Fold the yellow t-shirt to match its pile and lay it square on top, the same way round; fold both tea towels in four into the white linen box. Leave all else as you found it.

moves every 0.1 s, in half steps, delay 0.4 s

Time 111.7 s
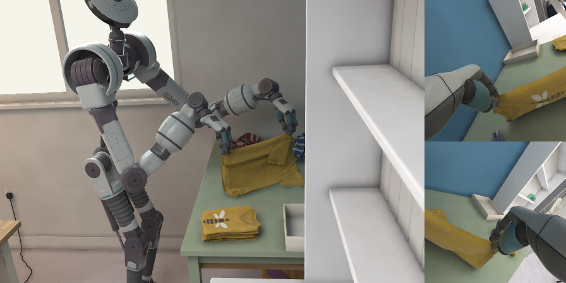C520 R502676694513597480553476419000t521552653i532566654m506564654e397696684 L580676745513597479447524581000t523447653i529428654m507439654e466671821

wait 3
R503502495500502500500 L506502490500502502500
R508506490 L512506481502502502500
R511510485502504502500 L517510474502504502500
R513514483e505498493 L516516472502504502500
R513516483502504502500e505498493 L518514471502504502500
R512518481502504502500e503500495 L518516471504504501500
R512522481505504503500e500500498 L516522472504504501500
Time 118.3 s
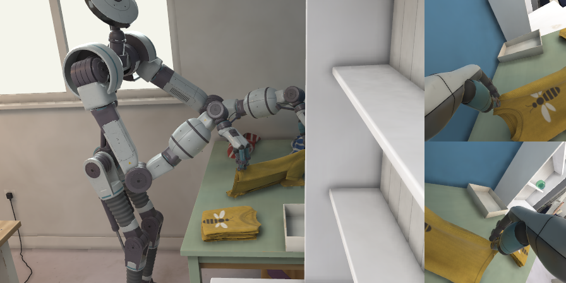C520 R517684672505600492548491413000t521552653i532566654m506564654e406693678 L599684717504600492451509587000t524447653i529428654m507441653e487657795

R480482531 L480482531498500498500
R480484531498500500500 L479482533498500498500
R482488529 L478488532
R489500517 L487500517
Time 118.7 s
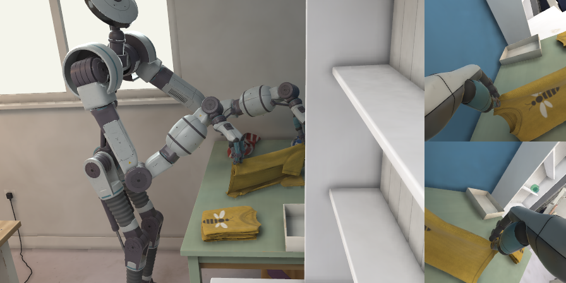C520 R513680678508599487548485414000t521552653i532566654m506564654e405694679 L595680723508599487452515586000t524447653i529428654m507441653e483661802

R498512502 L501512504502500502500
R508528488505500503500 L508528488505500503500
R514534480507500503500 L514534480505500505500
R516534478507500505500 L515534476505500505500
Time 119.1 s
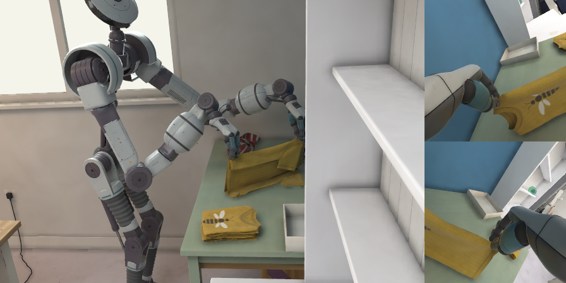C520 R509676684508599486548484414000t521552653i532566654m506564654e404694681 L590676729509599486452517586000t523446653i529427654m507446650e480663808

R514532478507500505500e495500489 L515532476507500505500
R514530478507500503500 L515530476507500503500
R513532477507500503500 L515532476507500503500
R515534476507500505500 L515534474509500504500
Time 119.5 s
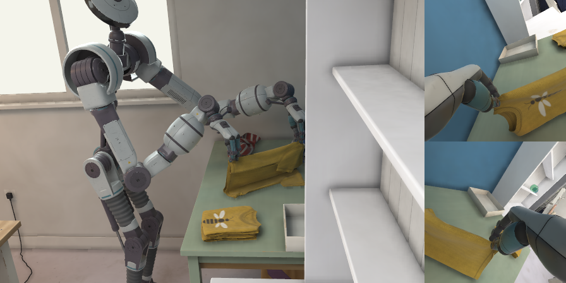C520 R511682681506599489548487413000t521552653i532566654m506564654e403695681 L592682727506599489451513586000t523446653i529427654m507446650e482662804

R517530476509500504500 L517530474511500504500
R517530474511500504500 L519530475512500506500
R517532474512500506500 L517532474512500506500
R517532474510500506500 L517532474512500506500
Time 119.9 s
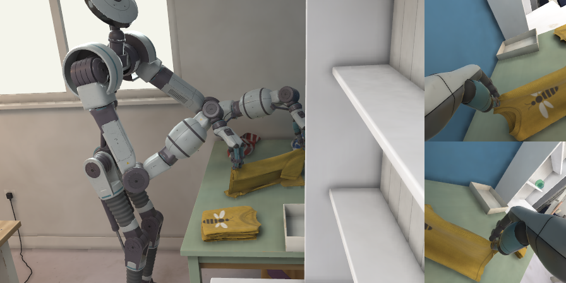C520 R514689677503600494548493413000t521552653i532566654m506564654e402694680 L595689722503600494451507587000t523446653i529427654m507446650e485659798

R517532474510500506500 L517530474511500504500
R515534476512500506500 L517530474509500504500
R517530476512500506500 L515532476512500506500
R516528478511500504500e510496490 L513530477512500506500
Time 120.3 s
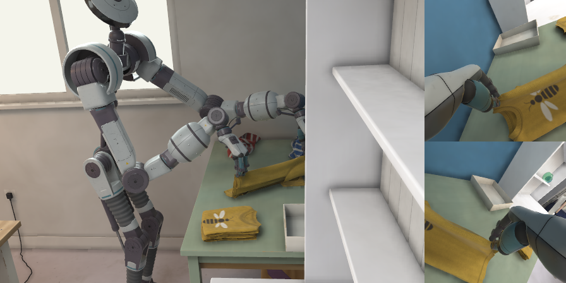C520 R517696672499600502548502413000t521552653i532566654m506564654e404694679 L598696717499600502451497587000t523446653i529427654m507446650e490654789

R514526478509500504500 L514526478509500504500
R508524482507500505500 L510524481507500503500
R508516488505500503500 L508514488507500503500
R505508495 L503508493
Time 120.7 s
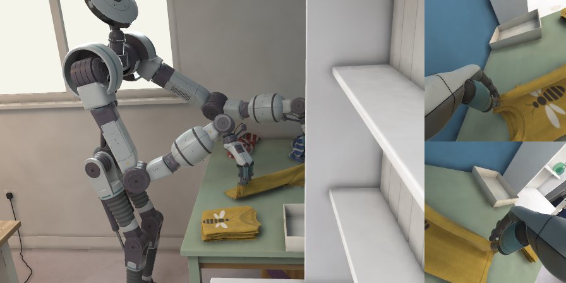C520 R520703667494599510548511413000t521552653i532566654m506564654e406693678 L602703713494599510451488587000t523446653i529427654m507446650e495647780

hold
L500502502
hold
hold
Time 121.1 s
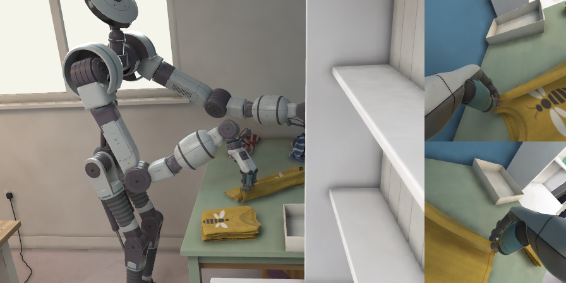C520 R522707664491599515548517414000t521552653i532566654m506564654e407693677 L603707709491598515452483586000t523446653i529427654m507446650e498643774

hold
hold
hold
hold
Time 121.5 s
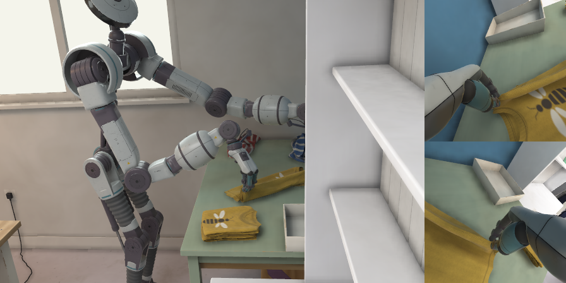C520 R522707664492599514548517414000t521552653i532566654m506564654e407693677 L604707710492598515452483586000t523446653i529427654m507446650e498643774

R503504495502500500500 L503504495498500498500
R508508488504500501500 L508506488495500497500
R513510483 L511510483495500497500
R516510480504500501500 L514510480493500495500
R516512478504500501500 L514512478491502496500
R516512478504500501500e511494469 L514512478490502494500
R516512478502500502500e511492457 L516510480490500494500
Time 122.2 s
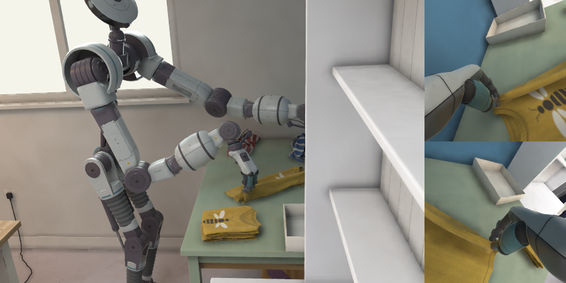C520 R523708663491598516548519414000t521552653i532566654m506564654e408692676 L605708708493599513452485586000t523446653i529427654m507446650e498642772

R515514474502500502500e511492457 L514514478490500494500
R514512478504500501500e509492465 L512512479493500495500
R512510481e507492468 L511510483493500495500
R509506486e506492470 L510506488493500495500
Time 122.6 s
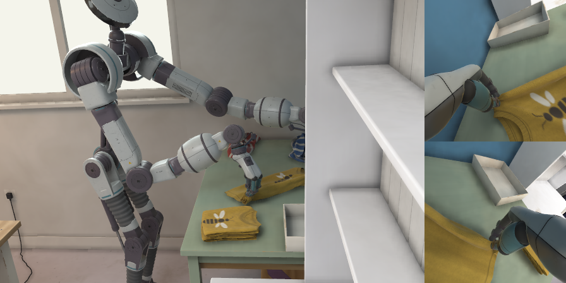C520 R526710658490598519547521415000t521552653i532566654m506564654e411691671 L608710704496600507452492587000t523446653i529427654m507446650e498640768

R506506488e504492470 L506506490495500497500
R503504495502500500500e502496483
hold
R500500500
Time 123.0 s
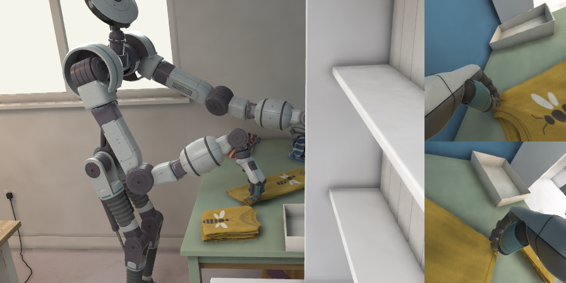C520 R529713654489597521547524415000t521552653i532566654m506564654e412689664 L610713699499600501452498588000t523446653i529427654m507446650e499637765

hold
hold
hold
R503504497e503496487 L502504498498500498500
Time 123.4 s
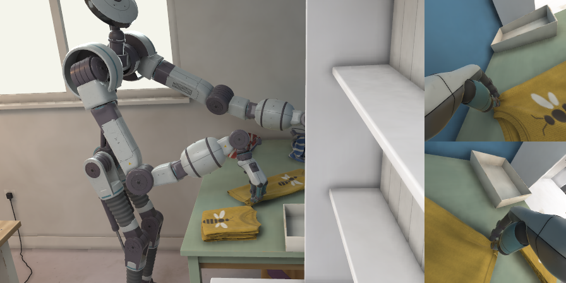C520 R530714653489597521547524415000t521552653i532566654m506564654e412689662 L611713698500600500452500588000t523446653i529427654m507446650e499637764

R507506494e505492476 L505504495
R508508490500500502500e506490472 L508506492495498497500
R510508488500498502500e506490472 L510504492495498497500
R510508490e506492472 L507510494495498497500
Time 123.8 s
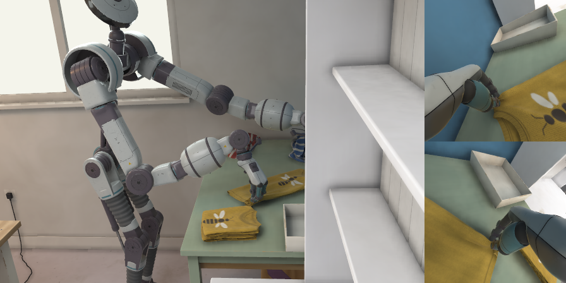C520 R530713653489597522547524415000t521552653i532566654m506564654e413689661 L611713698500600500452500588000t523446653i529427654m507446650e499637764

R510506492e506492472 L509506494495500497500
R506506492e504490472 L507504494495500497500
R505504493e503490477 L505500495
R503502497500500500500e501494485 L499504496
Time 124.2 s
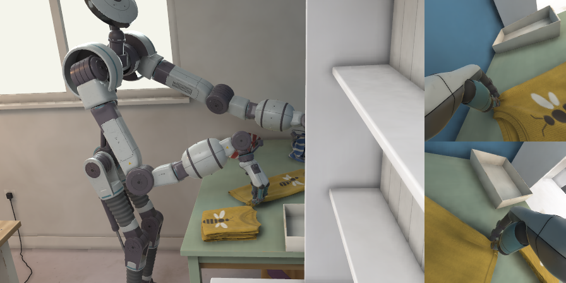C520 R531715651488597521548525416000t521552653i532566654m506564654e414687655 L612715697502600497451504587000t523446653i529427654m507446650e500635762

hold
hold
R500498500
hold
